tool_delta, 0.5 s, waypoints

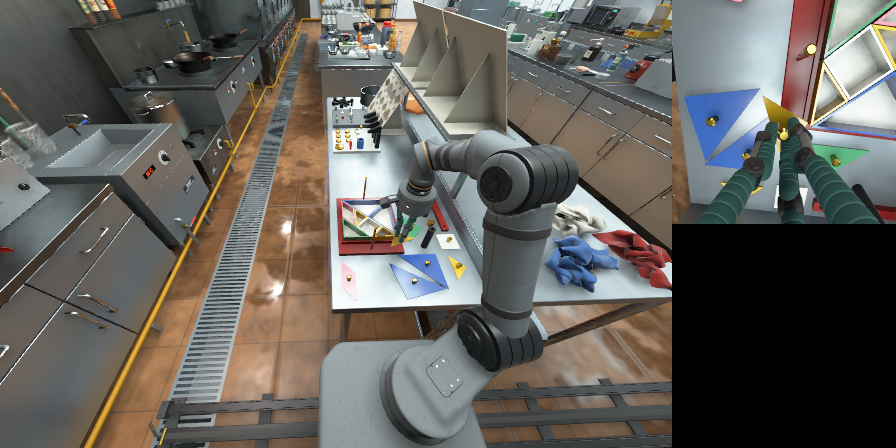R 220 589 470, -1 100 -2, -78 0 62, 15. Base. Camera 1511, 0 75 66, 100 0 0

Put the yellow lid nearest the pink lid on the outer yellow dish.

R481567510499498539492 B500500500
